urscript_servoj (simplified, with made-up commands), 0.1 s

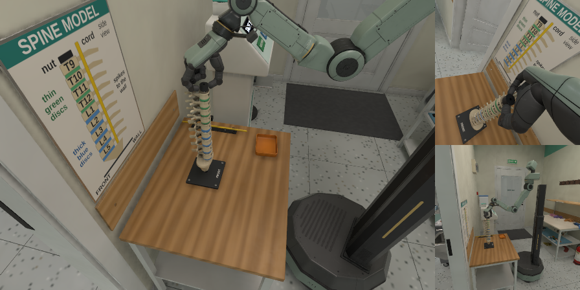R joints -31 29 93 15 -89 -22, 593 392 418, 0 0 -100, 54 84 0, 15, tips 22 33 129, 23 80 130, 8 53 78, -14 50 70. Torso joints 837. Base. Camera 164 888 825, 43 -56 -71, -80 -60 -1
servoj([-0.5417, 0.5128, 1.6263, 0.2664, -1.5468, -0.3849])
rq_move(223)
set_thumb([0.022, 0.033, 0.129])
set_index([0.023, 0.080, 0.130])
set_middle([0.008, 0.053, 0.078])
set_ring([-0.014, 0.050, 0.070])
set_torso([0.837])
set_base([0.000, 0.000, 0.0000])

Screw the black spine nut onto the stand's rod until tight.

servoj([-0.4841, 0.5880, 1.4917, 0.4836, -1.6199, -0.7239])
rq_move(224)
set_thumb([0.022, 0.033, 0.128])
set_index([0.023, 0.079, 0.131])
set_middle([0.008, 0.053, 0.079])
set_base([0.000, 0.000, 0.0004])
